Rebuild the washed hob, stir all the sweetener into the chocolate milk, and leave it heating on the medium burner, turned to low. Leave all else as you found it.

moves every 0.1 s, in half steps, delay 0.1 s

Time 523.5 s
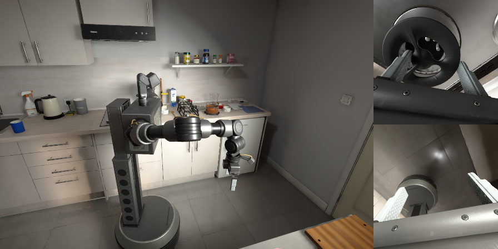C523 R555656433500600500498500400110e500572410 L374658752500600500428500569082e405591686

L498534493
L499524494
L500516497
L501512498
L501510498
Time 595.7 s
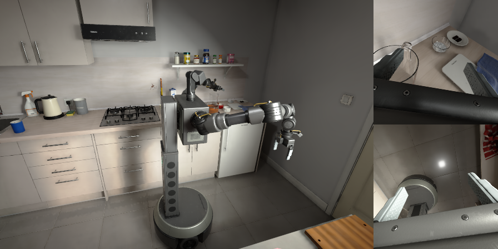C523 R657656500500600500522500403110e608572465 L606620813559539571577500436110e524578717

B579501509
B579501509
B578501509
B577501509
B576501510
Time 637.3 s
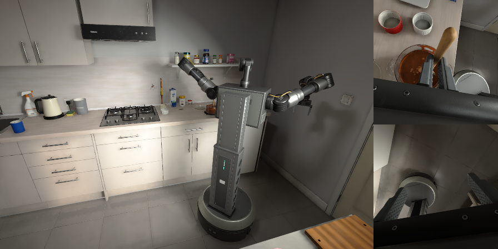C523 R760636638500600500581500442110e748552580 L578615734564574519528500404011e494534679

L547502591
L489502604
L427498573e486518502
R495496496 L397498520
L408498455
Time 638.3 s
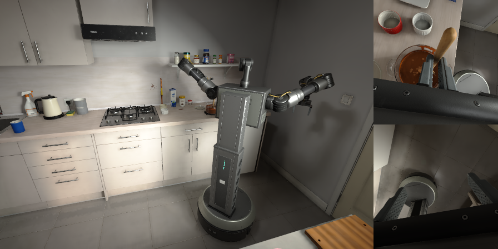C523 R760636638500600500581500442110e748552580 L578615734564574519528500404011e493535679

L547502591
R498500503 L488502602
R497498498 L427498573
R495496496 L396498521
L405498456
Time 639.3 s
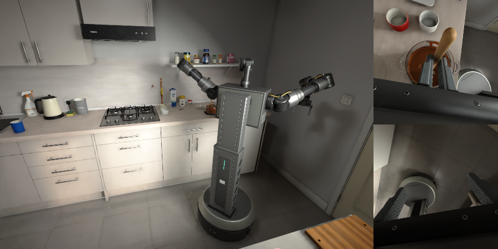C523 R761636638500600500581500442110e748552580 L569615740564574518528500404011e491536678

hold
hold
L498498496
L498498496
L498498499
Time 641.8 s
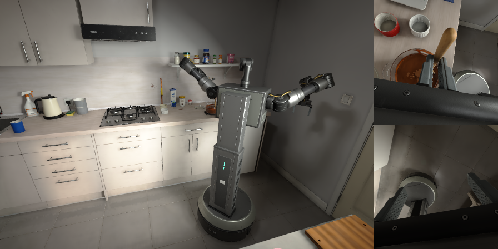C523 R761636638500600500581500442110e748552580 L583615735564575518527500404011e496533681

R498498503 L494500604
L431498578
L398498528
L406498461
L442498414e448486426
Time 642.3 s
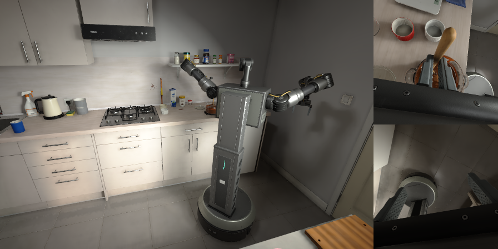C523 R760636639500600500582500442110e748552580 L574616751565574518528500404011e499537688

L509498399e475476446
L566498417e510476487
R504504501 L599502475e543486540
L596502535e564496568
L550502586
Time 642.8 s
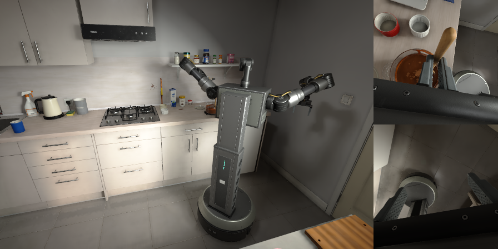C523 R761636638500600500581500442110e748552580 L583615735564575518527501404011e496534681

R498498503 L494500604
L432498576
R495496496 L398498528
L406498461
L442498414e448484426
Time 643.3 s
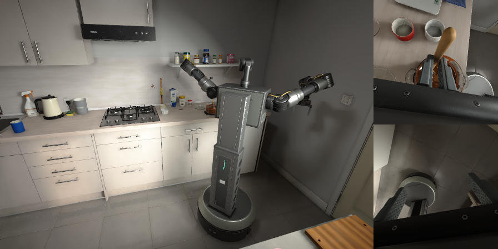C523 R760636639500600500582500442110e748552580 L574616751565574518528500404011e498538688

L509498399e475476446
L564498418e510476487
L599502475e543488540
L596502535e565496570
L550502586
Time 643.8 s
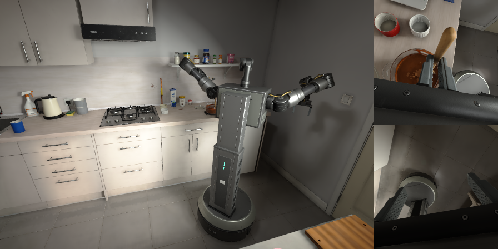C523 R761636638500600500581500442110e748552580 L583615735564575518527500404011e496534681

R499498504 L496500605
R497498500 L432498576
L399498527
R496498495 L406498461
L442498414e450486427
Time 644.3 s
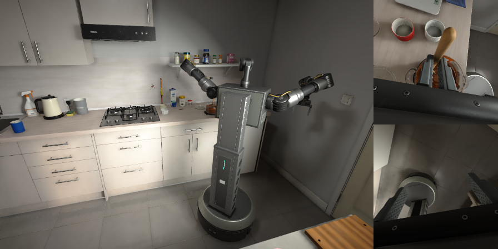C523 R760636639500600500582500442110e748552580 L576616752565574518527500404011e498538688

L509498399e475476446
L564498418e510476487
L599502475e543486540
L596502535e564496568
L552502587
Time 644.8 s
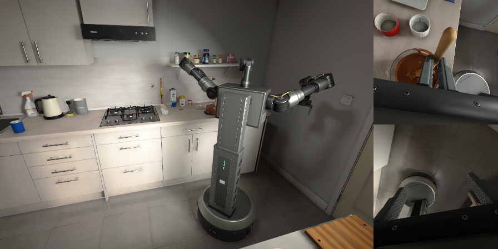C523 R761636638500600500581500442110e748552580 L580615734564575519527501404011e496534681

L494500604
R497498500 L432498576
R497496498 L398498528
L405498463
L442498414e448484426
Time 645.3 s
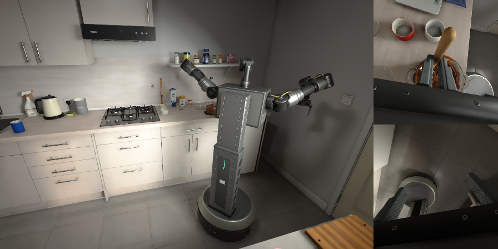C523 R760636639500600500582500442110e748552580 L573616751564574518528500404011e498538688

L509498399
L564498416
L599500475
L596502535e565494570
L552502587
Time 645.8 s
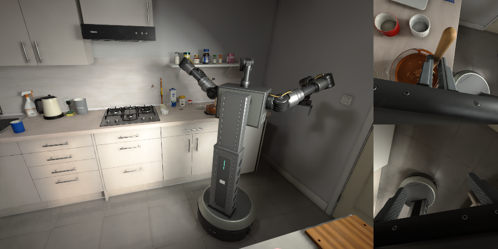C523 R761636638500600500581500442110e748552580 L583615735564575519527501404011e495534681

L496500605
R497498500 L432498579
R495496496 L398498528
L406498461
L442498414
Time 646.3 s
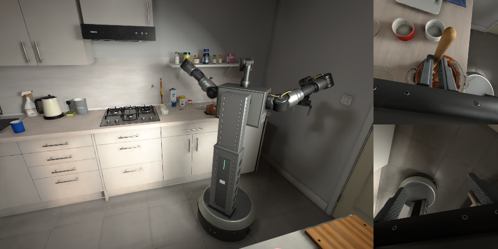C523 R760636639500600500582500442110e748552580 L573616751564574518528500404011e498538688

L509498399e475478446
L566500417e510476487
L599502475e545484539
L599502535e565494570
L553500585
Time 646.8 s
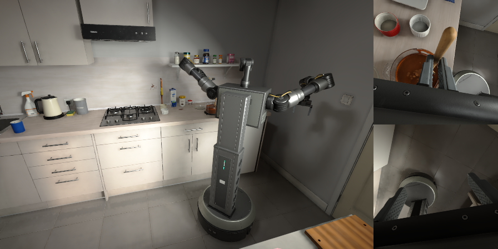C523 R761636638500600500581500442110e748552580 L582616736564575518527500404011e495534681

R499500504 L494500604
R497498500 L432498576
L399498527
L406498461
L444498415
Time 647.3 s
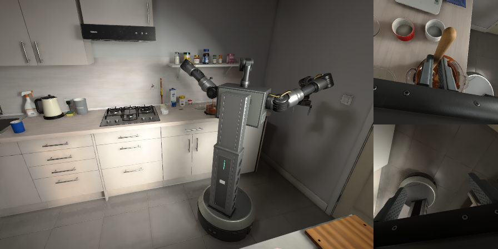C523 R760636639500600500582500442110e748552580 L573616751565574518528500404011e498538688

L509498399e475478446
R504502498 L564500416e508476486
L598500474e545484539
L597502534e565494570
L553502585
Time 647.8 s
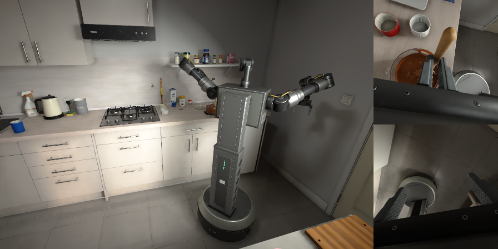C523 R761636638500600500581500442110e748552580 L580615735564575519527501404011e495535681

R498500503 L496500605
L432498579
L398498528
L406498461
L437498417
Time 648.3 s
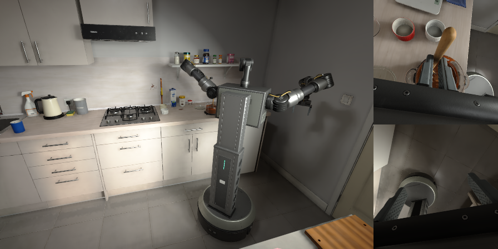C523 R760636639500600500582500442110e748552580 L576616752565574518527500404011e498538688

L472498428
L492500464
hold
hold
hold
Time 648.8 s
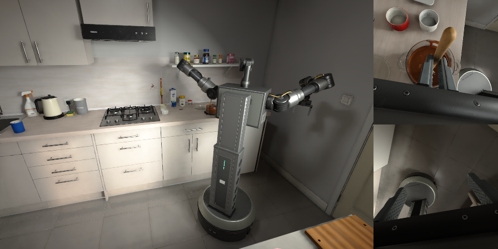C523 R761636638500600500581500442110e748552580 L569616740564575518527500404011e491537678

hold
hold
hold
L537498471e510486500
L573498447e521480509
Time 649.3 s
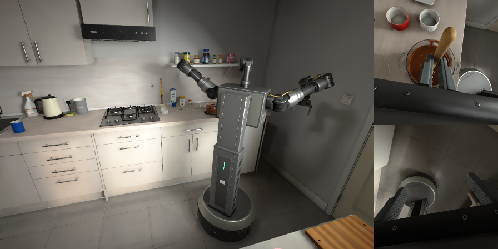C523 R760636638500600500581500442110e748552580 L568616740564575518528500404011e490537677

L598496474e543484540
L597496528e561496569
L554500584e557508571
L497502606
L433500582
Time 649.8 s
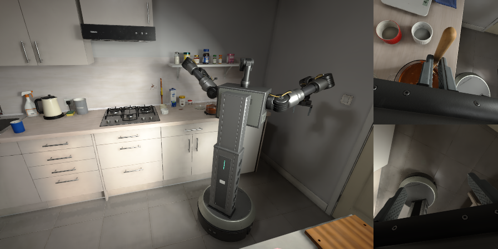C523 R761636638500600500581500442110e748552580 L587615744564575518527500404011e501535688

L397498530
L404496457
L442496411
L510498397e474478445
L566500420e510476487
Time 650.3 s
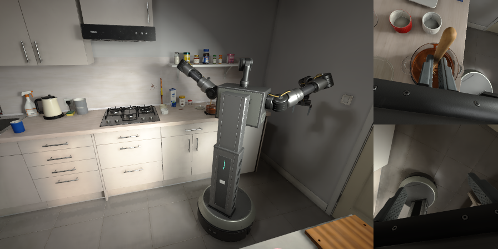C523 R760635638500600500582500442110e748552580 L568615741565574519528500404011e492538680

L598502477e545484539
L596502535e564496571
L553502585
L495500602
L433498575
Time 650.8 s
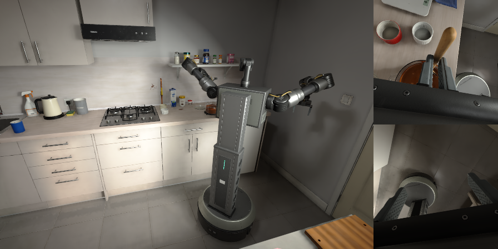C523 R761636638500600500581500442110e748552580 L587616742564575518527500404011e501535688

L401496528
L408496463
L442498414e448488423
L509500399e474478445
L566500417e507478488
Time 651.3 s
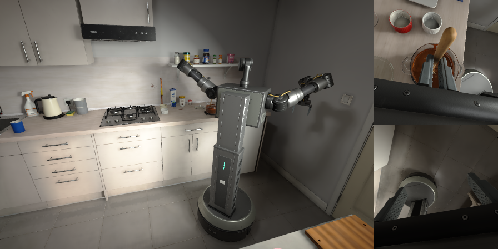C523 R760636639500600500581500442110e748552580 L569615744565574519528500404011e492538680

R504502501 L599500475e541486541
L596502535e562494570
L552502587
R498500503 L494500604
L432498576
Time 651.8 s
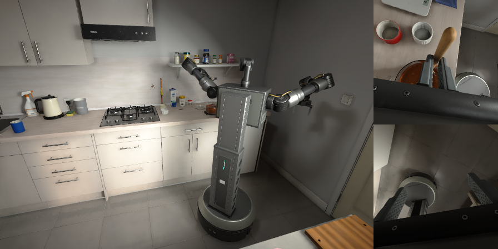C523 R761636638500600500581500442110e748552580 L587616742564575518527500404011e501535688

L399496527
R498496496 L406498461
L442498414e448488423
L509500399
L566498417
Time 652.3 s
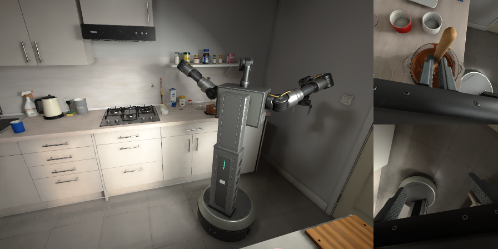C523 R760635638500600500581500442110e748552580 L569615741565574519528500404011e492538680

L599500475
L599502535e566492572
L552502587
R498500503 L494500604
L432498576
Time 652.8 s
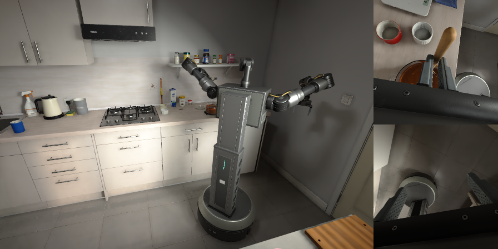C523 R761636639500600500581500442110e748552580 L586616745564575518527500404011e501535688

L401496528
L407496460
L442498414
L509500399e474480445
R504502498 L564500418e508478489
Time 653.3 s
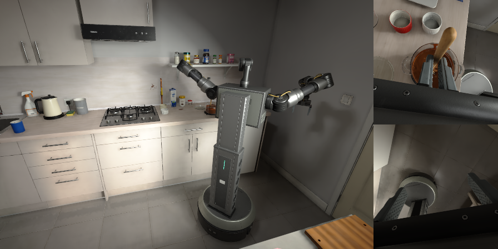C523 R760636638500600500581500442110e748552580 L569615741565574519528500404011e491539680

L599502475e544484541
L598502537e564494571
L553502585
L494500604
L432496576
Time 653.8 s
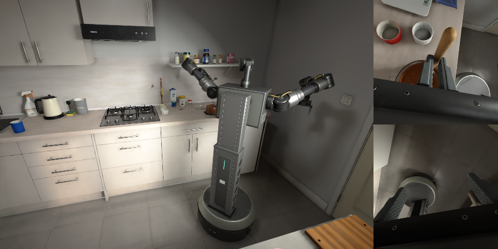C523 R761636639500600500581500442110e748552580 L587616745564575518527500404011e501536688

L398496525
L407496460
L444498412e445488423
L511500400
L564500418
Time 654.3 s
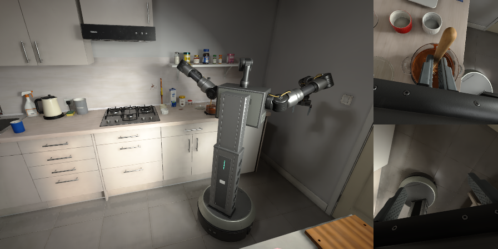C523 R760635638500600500581500442110e748552580 L569615741565574519528500404011e491539680

L599502475
L596502535e565492570
L552502584
L494500604
R497498500 L434496578
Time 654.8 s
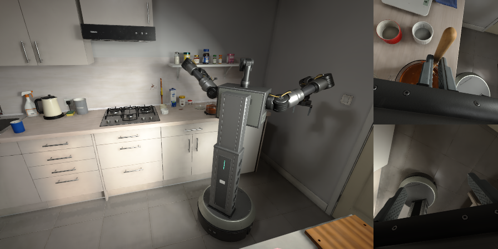C523 R761636639500600500581500442110e748552580 L586616745564575518527500404011e500536688

R497496498 L398496528
L406498461
L444498412
L510500397e471480445
L564500416e505476486
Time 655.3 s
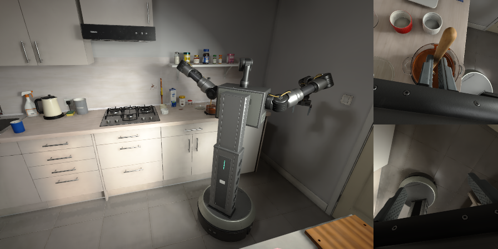C523 R760635638500600500581500442110e748552580 L569615742565574519528500404011e491539680

L598502474e543484540
L596502535e562494570
L552502587e556506568
L494498604
R496498499 L432496576
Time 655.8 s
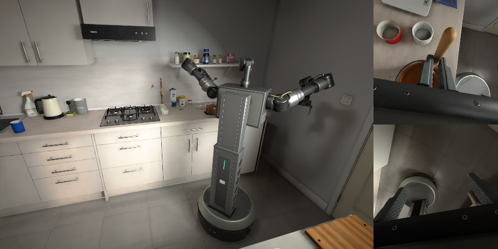C523 R761636639500600500581500442110e748552580 L586616745564575518527500404011e500536688

L399496527
L406498461
L442498414e445490423
R502500497 L507500398e472480444
L566500417e504480488
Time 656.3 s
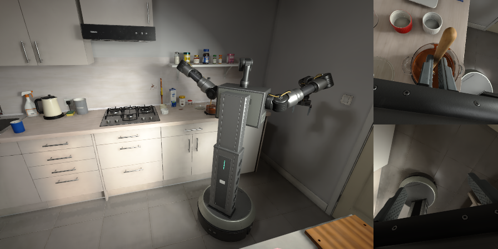C523 R760636638500600500581500442110e748552580 L568615742565574519528500404011e491539680

L601500473e541486541
L596500535e564492571
L550502586
R499500504 L494502604
L432498576
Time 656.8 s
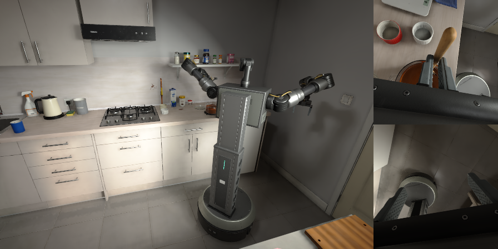C523 R761636639500600500581500442110e748552580 L586616745564575518527500404011e500536688

R495496496 L399496527
L407496460
L437498417
L472500428
L492500464
